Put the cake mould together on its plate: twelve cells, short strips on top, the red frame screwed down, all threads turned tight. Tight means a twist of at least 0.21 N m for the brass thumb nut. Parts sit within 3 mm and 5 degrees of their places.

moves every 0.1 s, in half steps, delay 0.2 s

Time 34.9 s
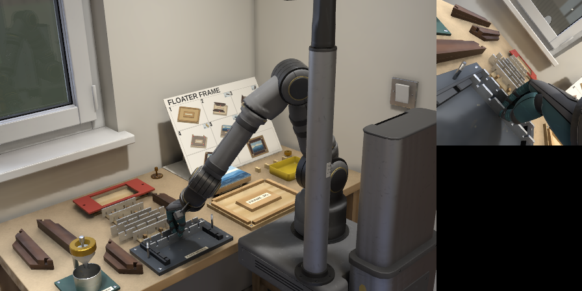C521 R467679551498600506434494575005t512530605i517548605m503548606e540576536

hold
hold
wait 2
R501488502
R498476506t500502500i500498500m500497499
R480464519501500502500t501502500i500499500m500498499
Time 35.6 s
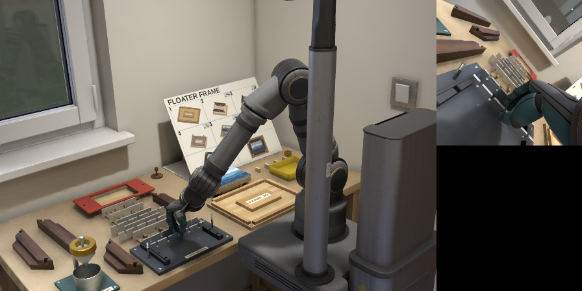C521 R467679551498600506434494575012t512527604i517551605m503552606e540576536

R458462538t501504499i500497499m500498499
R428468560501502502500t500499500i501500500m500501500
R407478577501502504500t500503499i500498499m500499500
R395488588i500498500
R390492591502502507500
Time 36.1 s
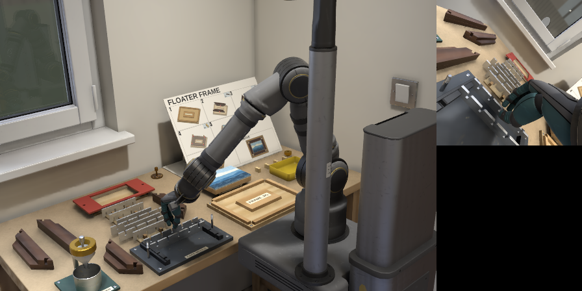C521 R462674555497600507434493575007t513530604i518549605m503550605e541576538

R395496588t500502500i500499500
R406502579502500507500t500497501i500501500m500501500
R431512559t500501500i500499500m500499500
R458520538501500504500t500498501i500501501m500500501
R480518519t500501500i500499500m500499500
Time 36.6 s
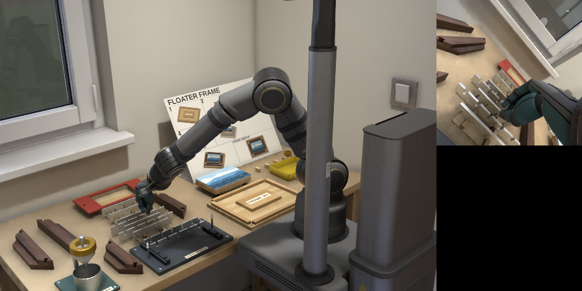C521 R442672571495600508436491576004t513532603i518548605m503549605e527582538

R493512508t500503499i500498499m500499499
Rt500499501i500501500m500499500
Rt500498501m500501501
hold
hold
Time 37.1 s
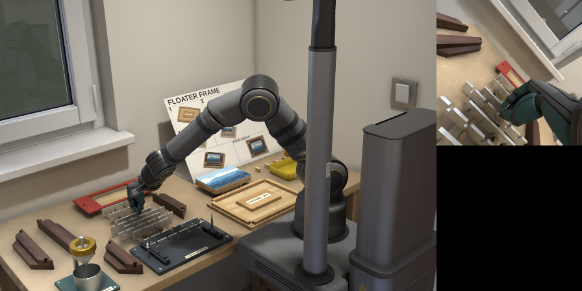C521 R437675575493599508436490576003t513532604i518547605m504548605e521586539

R502506501
R502512501
R502520501
R502522501
R502520501
R502516501
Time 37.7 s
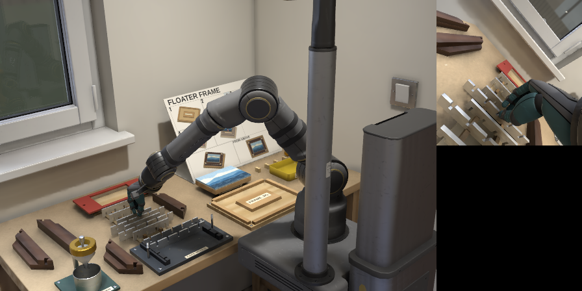C521 R437677575493599508436489576006t513530604i518549605m503549606e520586538

R502510501
hold
hold
Rt500503500i500498500m500496499
Rt500505500i500496500m500494500
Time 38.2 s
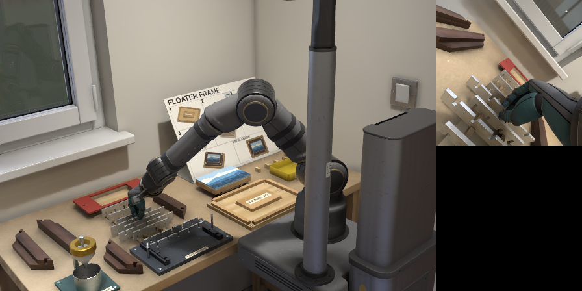C521 R437680575493599508436489576006t513530604i518549605m503549606e519588537

Rt500505500i500495500m500495500
Rt500500499i500495500m500501500
Rt500504499i500499499m500498499
Rt501507497i500497498m500497498
Ri500498499m500497499
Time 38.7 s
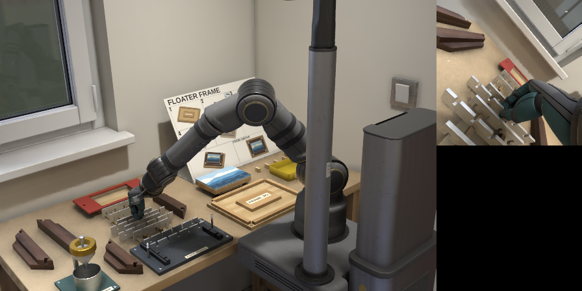C521 R437680575493599508436489576001t513532605i518545606m503546606e519588537

hold
Rt500506498i499497499
hold
hold
R499490502
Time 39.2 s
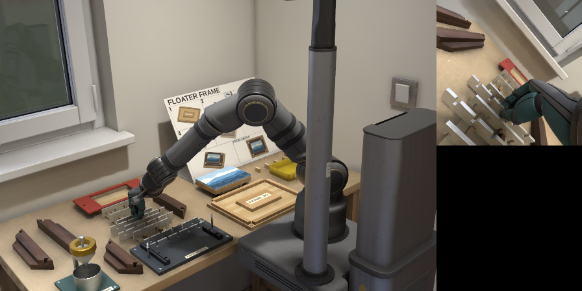C521 R437680575493599508436489576000t513533604i518546606m503545605e519588537

R501476502
R507452498
R517434490499500498500
R547440468499500496500
R576460445500500494500
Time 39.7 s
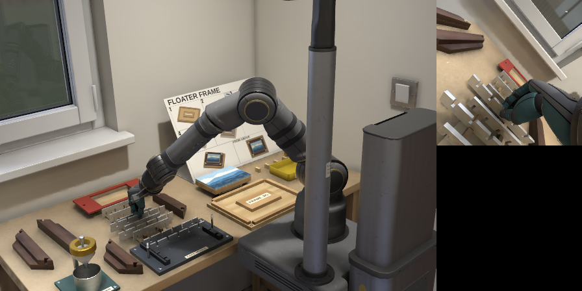C521 R437677575493599508436489576000t513533604i517545605m503545605e520586538

R603480424500500492500
R614490417499500489500
R618494411499500489500
R614498410498500491500
R606502408500500494500
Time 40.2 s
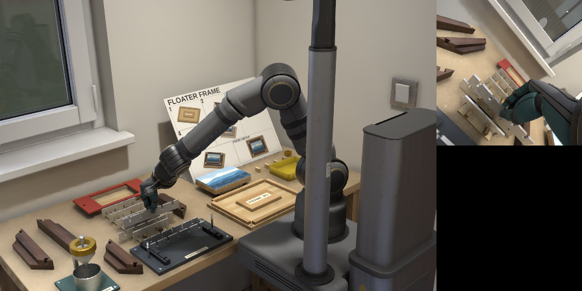C521 R450670565497600508435492576000t513533604i517546605m503545605e534578538

R592506412
R567516434
R541524460
R520522483
hold
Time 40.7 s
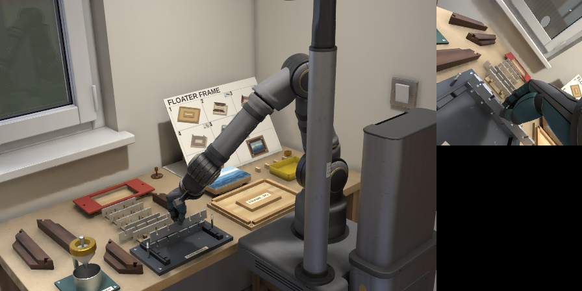C521 R469670548500600508435494576000t513533604i517546605m503545605e547574541

hold
hold
hold
R500502500502496499500
R500506500505494497500
R501512498507492498500
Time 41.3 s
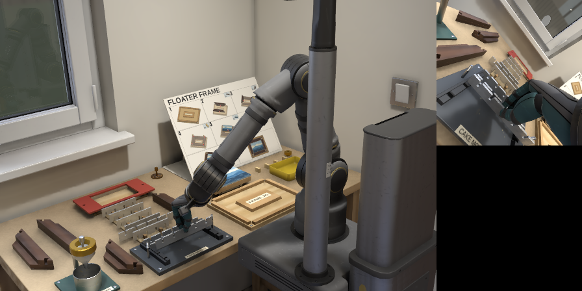C521 R472673545501600508435495576000t513533604i517546605m503545605e546574540

R500514500
R500514500
R498512499
R498512499497500503500
R500510500496500505500
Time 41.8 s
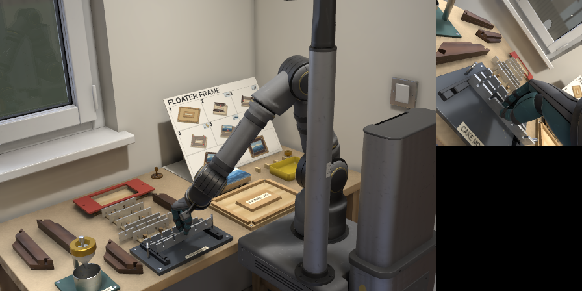C521 R472675545502599511432493573000t513533604i517546605m503545605e545575538

R501510502494500507500
R503510505494500507500
R503506505494500507500
hold
hold
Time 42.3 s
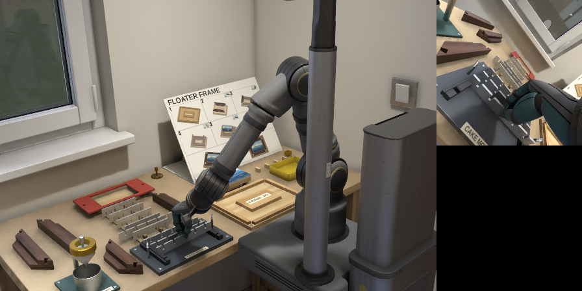C521 R472677545499600509432493573000t513533604i517546605m503545605e544575538

hold
hold
R499502502
R499506502
R499508502
R499508502
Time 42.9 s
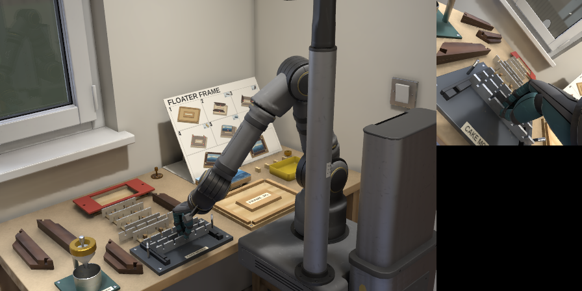C521 R472678545497600507433493573000t513533604i517546605m503545605e544575538

R501506502
Rt500504499m500498499
Rt500501500i500499500m500499500
Rt500499500i500501500m500501500
Rt500499500i500502500m500502500
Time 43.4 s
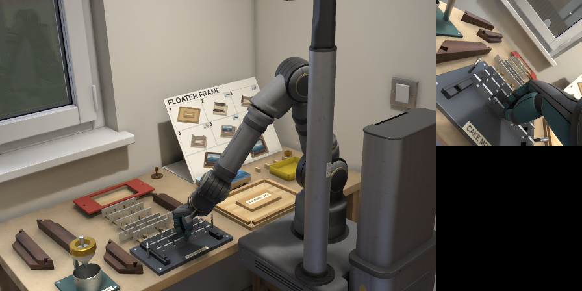C521 R472679545497600507433493573000t513532604i517545605m503545605e543575537

Rt500498500i500502500m500502500
Rt500498500i500503500m500503500
Rt500496500i500504500m500505500
Rt500497500
hold
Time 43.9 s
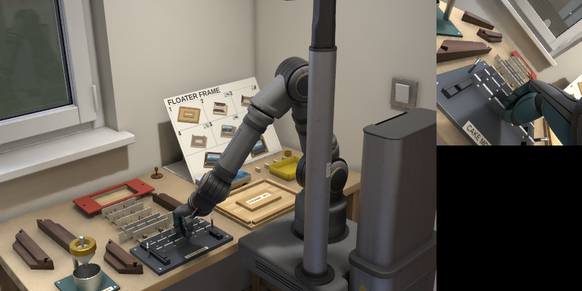C521 R472679545497600507433493573005t512530604i517548605m503548606e543575537

hold
hold
hold
R499488502
R497478503t500502500i500498500m500497500
R483466516t501505499i500497499m500498499
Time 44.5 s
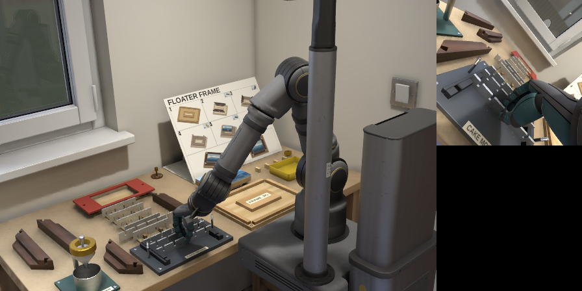C521 R472679545497600507433493573011t512527604i517551605m503552605e543575537

R464460531499502502500t500502500i500498500m500498500
R437466552t500503499i500498499m500499499
R415476569501504504500t500499500i500500501m500499500
R401486582501504504500e441522481
R396492586501504504500
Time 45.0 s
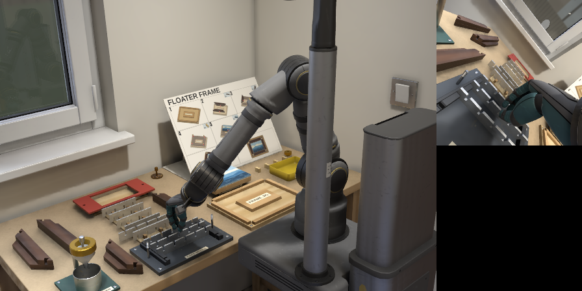C521 R466673549496600507433492574005t513531604i517548605m503549605e544575539

R401496582501504504500
R412502574i500500499
R436512554501502504500
R461520532
R483518516
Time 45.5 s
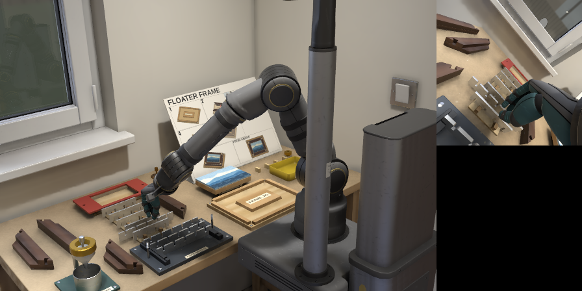C521 R449672563495600508435491576006t513530604i517549606m503549605e532579537

hold
hold
hold
hold
R502506501
R502512501
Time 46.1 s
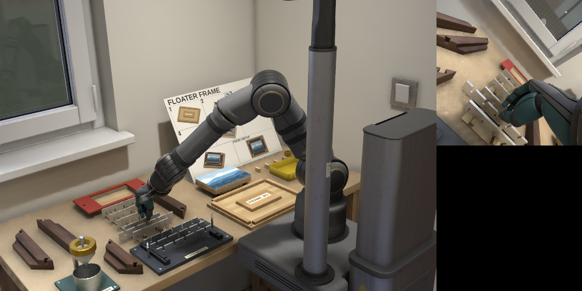C521 R444675567494599508436490576007t513530604i517549605m503549605e527582536

R502520501
R502522501
R502522501499500502500
R500516500
R501510502
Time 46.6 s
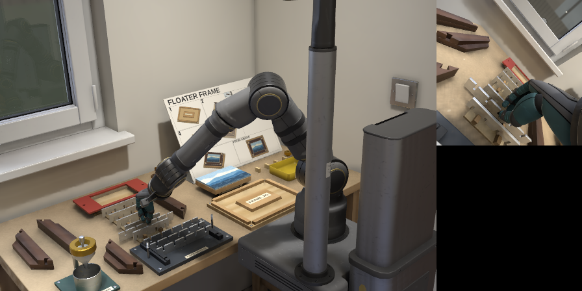C521 R444678567494599508436490576007t513529604i517549605m503549605e525583535

hold
R501502502
Rt500501500i500498500m500498500
Rt500504500i500496500m500495500
hold
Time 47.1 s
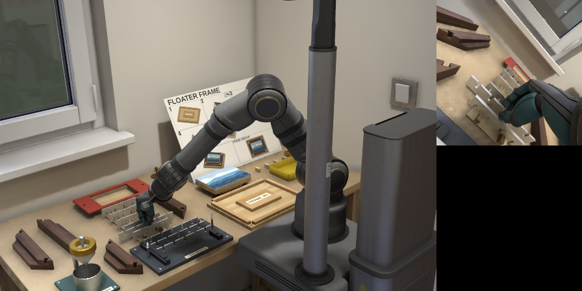C521 R444680567493599508436489576006t513530604i517549605m503548605e524584534

Rt500504500i500496500m500496500
Rt500499500i500496500m500501500
Rt500504499i500498499m500499499
Rt501506498m500498499
Rt501507498i500498499
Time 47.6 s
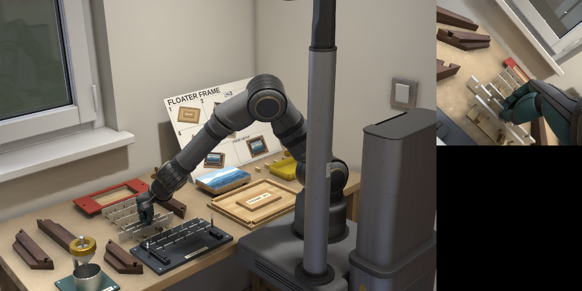C521 R444680567493599508436489576002t513531605i518545606m503545605e524584534

hold
Ri500497499
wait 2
R501490502
R501478502
R504454499
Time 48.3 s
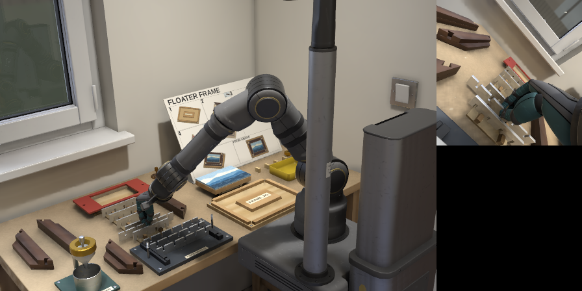C521 R444680567493599508436489576000t513532604i518545605m503545605e524584534

R514436494501500498500
R544440477500500494500
R576456460499500489500
R601476440500500487500
R612488429500500487500
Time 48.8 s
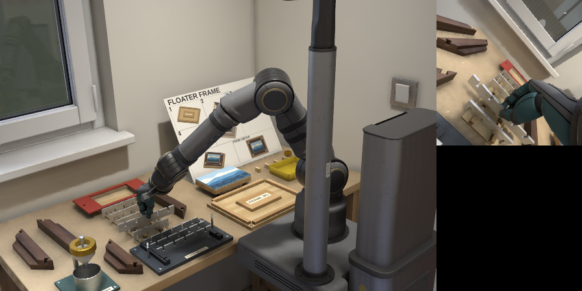C521 R446672566494599508436490576000t513532604i518545605m503545605e530580537

R611496418
R605500410
R596504407499500496500
R583508414
R560516436
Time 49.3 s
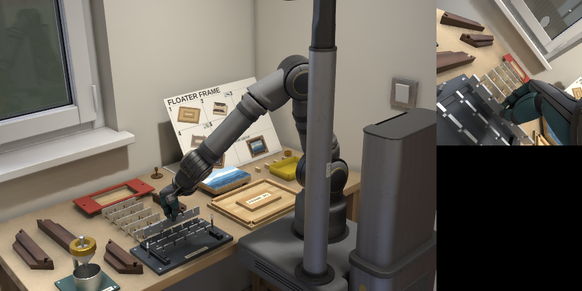C521 R465669552500600508435494576000t513532604i518545605m503545605e545574540

R536522463
R517520484
hold
Rt500505499m501497499
hold
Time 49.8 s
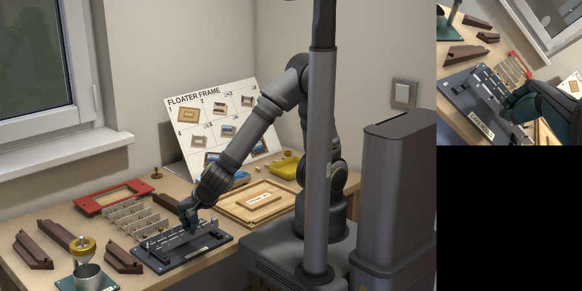C521 R476672540501600508435495576000t513532604i518545605m503545605e549573541

hold
hold
R498502501501498498500
R498504499502494494500
R498510499
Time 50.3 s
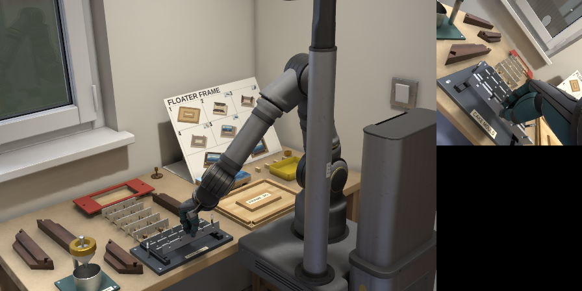C521 R477673540501600508435495576000t513532605i518545605m504545606e548574540

R498512499
R498514499
R498512499498498499500
R498510501498498501500
R499510502495498503500
